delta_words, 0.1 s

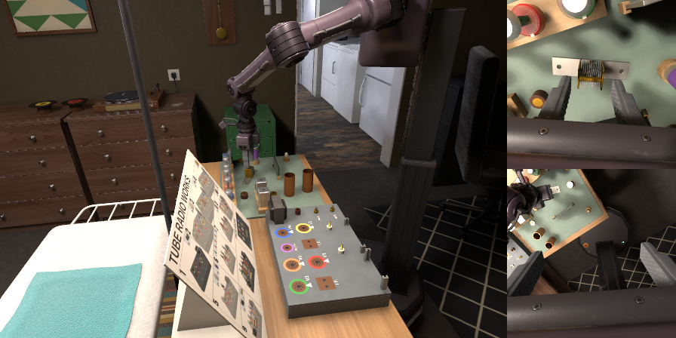R 69 21 1227, 0 100 0, 37 0 93, 110. L -41 521 1064, 1 100 0, 28 0 96, 45. Base. Camera 595, -2 46 89, 100 5 0

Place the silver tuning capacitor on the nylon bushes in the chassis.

R right 1 near 2 L down 4 near 1 tipaway 0 B500500500
